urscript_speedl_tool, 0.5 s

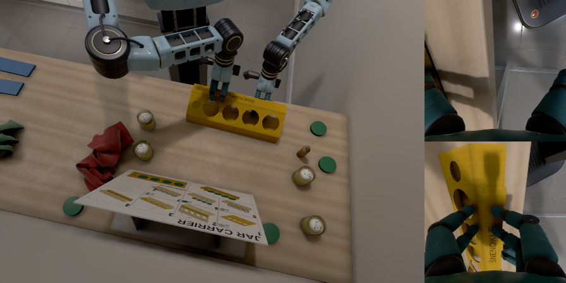R 55 695 491, -3 99 -10, 25 10 96, 25, tips 19 -40 131, 19 1 127, -19 1 127, -19 -37 131. L 226 816 523, -6 97 -24, 24 25 94, 112, tips 19 94 113, 19 -95 112, -19 -95 112, -19 95 113. Base. Camera 1648, 4 92 39, 100 -4 0

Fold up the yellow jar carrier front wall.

speedl(in_tool([-0.001, -0.015, 0.039, 0.53, -0.01, 0.00]), a=5) # right
rq_move(199) # right
set_thumb([0.000, 0.000, 0.000]) # right
set_index([0.000, -0.002, 0.000]) # right
set_middle([0.000, 0.002, 0.000]) # right
set_ring([0.000, 0.000, 0.000]) # right
speedl(in_tool([0.000, 0.001, 0.000, 0.00, 0.00, 0.00]), a=5) # left
rq_move(0) # left
set_thumb([0.000, 0.000, 0.000]) # left
set_index([0.000, 0.000, 0.000]) # left
set_middle([0.000, 0.000, 0.000]) # left
set_ring([0.000, 0.000, 0.000]) # left
set_base([0.000, 0.000, 0.000])
